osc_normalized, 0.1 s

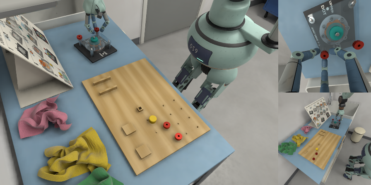R 445 -305 67, 0 0 -100, 78 -62 1, 29, tips 0 -23 146, 19 11 147, -19 11 146. Base. Camera 739 479 606, -38 -52 -77, -85 53 6

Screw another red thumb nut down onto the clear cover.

[0.000, 0.000, 0.000, -0.004, 0.005, 0.362, 0.60, 0.000, 0.000, 0.000, 0.000, 0.000, 0.000, 0.000, 0.000, 0.000, 0.000, 0.000, 0.000]
